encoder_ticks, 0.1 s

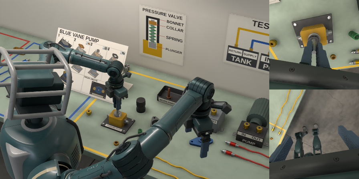R joints 137 27 -122 69 -49 99 -146, 504 -202 402, 0 0 -100, 0 -100 0, 110. L joints 107 78 -115 112 90 -81 54, 389 384 109, 0 0 -100, 36 -93 0, 11. Torso joints 424. Base. Camera 48 -1073 1363, 22 76 -61, 96 -29 -1
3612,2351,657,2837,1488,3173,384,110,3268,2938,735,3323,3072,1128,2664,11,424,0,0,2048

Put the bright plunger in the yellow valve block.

3612,2352,656,2838,1488,3173,384,110,3260,2937,732,3322,3069,1138,2665,0,424,0,0,2048
